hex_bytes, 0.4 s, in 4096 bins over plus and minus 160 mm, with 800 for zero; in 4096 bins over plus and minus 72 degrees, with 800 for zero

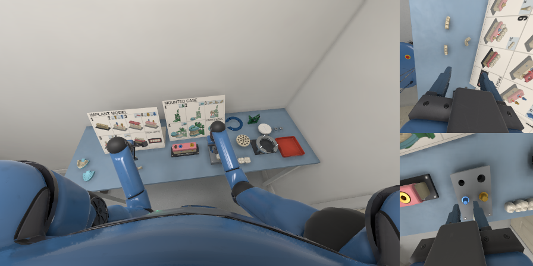R 92 770 405, 0 100 1, 99 0 10, 33. L -376 702 339, -14 94 31, -11 -33 94, 69. Base. Camera 1717, 0 83 56, 100 0 0

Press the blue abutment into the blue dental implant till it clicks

80F7ED8817FC7F47DFA747FF807806800800800453800800800
